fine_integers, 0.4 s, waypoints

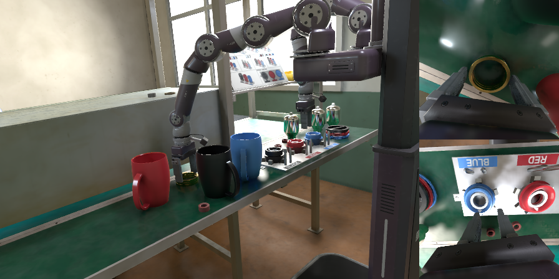R 337 -216 855, -1 0 -100, -15 99 0, 37. L 456 425 783, -1 0 -100, -34 94 0, 94. Base. Camera -446 1026 1197, 75 -61 -25, -65 -76 -9
33728,-21648,85525,2322,-31264,43,3736,45618,42533,78342,5411,-30875,46,9400,0,0,0

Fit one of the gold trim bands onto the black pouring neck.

36650,-18187,87224,-2242,-31251,101,7535,45577,42521,78234,5415,-30882,-77,8214,-2,-3,1
